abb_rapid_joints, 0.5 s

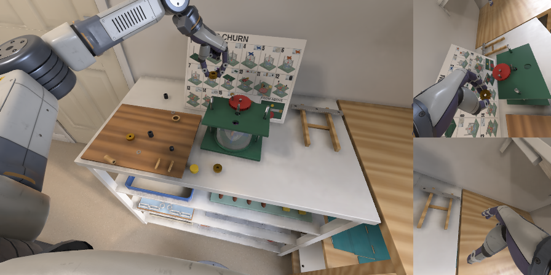R joints 133 74 -122 112 71 -78 65, 530 -412 232, 0 0 -100, 89 -46 0, 96, tips 15 -13 123, 24 106 124, 6 106 125, -10 40 66, -21 39 60. L joints 94 33 -80 74 106 -69 -28, 641 103 219, 0 0 -100, -39 92 0, 19, tips 14 -28 124, 23 -63 125, 6 -62 125, -11 -43 56, -22 -42 51. Torso joints 645. Base. Head 12 51. Camera 125 16 531, 62 13 -77, 21 -98 0
T_ROB_R: MoveAbsJ [132.8,73.7,-121.6,111.8,70.7,-78.1,64.7], vmax, fine, tool0;
T_ROB_R: g_MoveTo 96.0;
T_ROB_R: Set_thumb [15.3,-12.8,122.7];
T_ROB_R: Set_index [23.9,105.9,124.1];
T_ROB_R: Set_middle [6.2,106.0,125.2];
T_ROB_R: Set_ring [-9.8,40.1,65.9];
T_ROB_R: Set_little [-21.5,39.1,59.7];
T_ROB_L: MoveAbsJ [93.7,33.1,-80.4,73.7,106.3,-68.9,-27.9], vmax, fine, tool0;
T_ROB_L: g_MoveTo 19.3;
T_ROB_L: Set_thumb [13.5,-28.1,123.9];
T_ROB_L: Set_index [23.2,-63.1,125.1];
T_ROB_L: Set_middle [6.2,-61.6,125.2];
T_ROB_L: Set_ring [-10.5,-42.6,55.8];
T_ROB_L: Set_little [-22.1,-42.1,50.7];
Set_torso [645.1];
Set_base [0.0,0.0,0.0];
Set_head [11.9,50.6];

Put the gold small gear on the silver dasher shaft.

T_ROB_R: MoveAbsJ [132.5,73.9,-121.8,112.2,70.2,-77.8,65.1], vmax, fine, tool0;
T_ROB_R: Set_thumb [15.4,-11.9,122.8];
T_ROB_R: Set_index [23.8,105.3,124.4];
T_ROB_R: Set_middle [6.2,105.8,125.0];
T_ROB_R: Set_ring [-9.8,40.2,65.2];
T_ROB_R: Set_little [-21.3,39.1,59.8];
T_ROB_L: MoveAbsJ [89.8,24.1,-78.0,74.9,115.0,-77.5,-50.8], vmax, fine, tool0;
T_ROB_L: g_MoveTo 4.6;
T_ROB_L: Set_thumb [13.9,-41.9,120.0];
T_ROB_L: Set_index [22.3,-56.6,123.3];
T_ROB_L: Set_middle [5.6,-54.6,122.8];
T_ROB_L: Set_ring [-10.8,-42.8,55.7];
T_ROB_L: Set_little [-21.7,-42.1,50.5];
Set_torso [649.2];
Set_base [0.0,-0.1,0.0];
